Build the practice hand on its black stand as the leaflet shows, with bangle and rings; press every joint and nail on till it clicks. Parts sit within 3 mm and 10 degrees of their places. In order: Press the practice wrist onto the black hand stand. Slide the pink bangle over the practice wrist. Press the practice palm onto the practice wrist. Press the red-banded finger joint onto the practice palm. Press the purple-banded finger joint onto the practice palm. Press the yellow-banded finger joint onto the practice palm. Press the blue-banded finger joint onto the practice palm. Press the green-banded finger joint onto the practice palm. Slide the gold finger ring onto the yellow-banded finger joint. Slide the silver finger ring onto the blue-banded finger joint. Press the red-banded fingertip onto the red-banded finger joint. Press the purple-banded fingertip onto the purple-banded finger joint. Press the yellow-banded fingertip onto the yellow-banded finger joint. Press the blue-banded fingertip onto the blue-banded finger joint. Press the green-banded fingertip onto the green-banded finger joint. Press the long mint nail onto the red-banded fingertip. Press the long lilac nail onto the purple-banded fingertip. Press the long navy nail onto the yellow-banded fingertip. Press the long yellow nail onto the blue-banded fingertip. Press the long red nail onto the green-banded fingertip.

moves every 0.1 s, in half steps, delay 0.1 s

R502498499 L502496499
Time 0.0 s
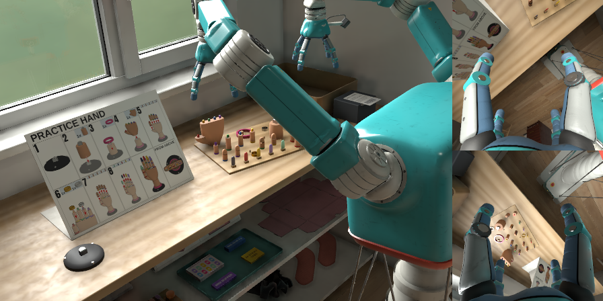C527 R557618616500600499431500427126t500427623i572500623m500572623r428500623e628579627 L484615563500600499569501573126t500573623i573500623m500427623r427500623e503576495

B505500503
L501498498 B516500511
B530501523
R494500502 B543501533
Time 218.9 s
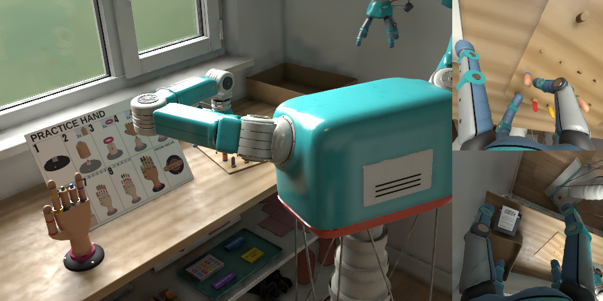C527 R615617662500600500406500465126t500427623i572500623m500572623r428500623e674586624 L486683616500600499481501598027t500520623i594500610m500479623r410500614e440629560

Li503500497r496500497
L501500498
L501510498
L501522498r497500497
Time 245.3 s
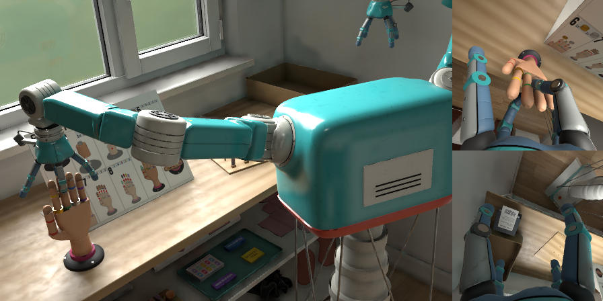C527 R615617662500600500406500465126t500427623i572500623m500572623r428500623e674586624 L395645500498600501456498590020t500517623i585500618m500483622r425500622e460602467

Lm500497500
L499496498i504500497r489500493
L499486498i507500494m500498501r493500495
L501472498t500501501
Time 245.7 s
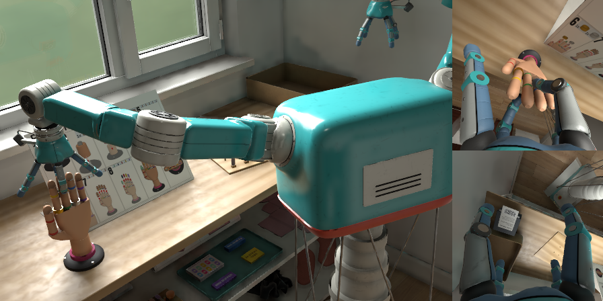C527 R615617662500600500406500465126t500427623i572500623m500572623r428500623e674586624 L395645500498600501456498590025t500519623i589500615m500481622r412500616e460602467

L502458499i506500495r495500496
L502448499i506500495
L500454500r497500497e492498509
L500468500r497500497
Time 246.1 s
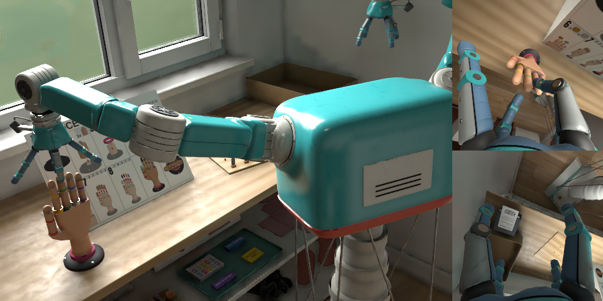C527 R615617662500600500406500465126t500427623i572500623m500572623r428500623e674586624 L395635500498600501456498590027t500520623i594500611m500480623r409500613e460600468

L499484498
Lr497500497
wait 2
Lt500503501i499500501m500498501r497500498
Lt500515504i494500505m500485504r502500501
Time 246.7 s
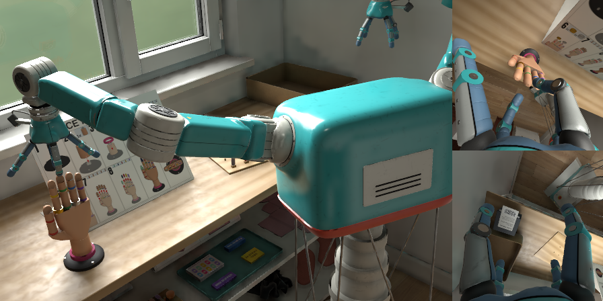C527 R615617662500600500406500465126t500427623i572500623m500572623r428500623e674586624 L395633500498600501456499590027t500520623i596500609m500480623r410500614e459600469

Lt500534504i485500510m500466504r510500506
Lt500544500i480500513m500454500r516500509
Lt500536497i482500510m500460496r515500508
Lt500523495
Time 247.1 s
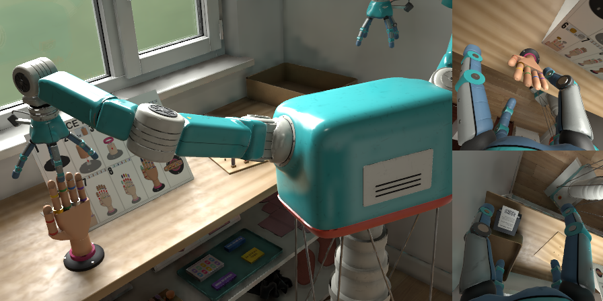C527 R615617662500600500406500465126t500427623i572500623m500572623r428500623e674586624 L395633500498600501456499590084t500550628i584500617m500453628r417500618e459600469

hold
hold
hold
L507486504t500490500i491500501m500507500r509500500
